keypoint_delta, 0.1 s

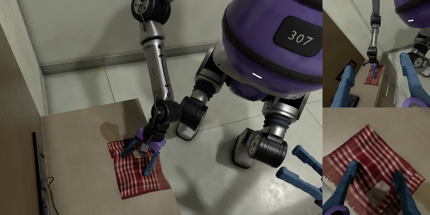R 37 788 342, -33 86 -39, -77 0 64, 81. L 382 505 241, -70 12 71, 71 28 65, 100. Camera 1209, 12 80 58, 99 -15 0

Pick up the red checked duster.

R500502500 L500500500
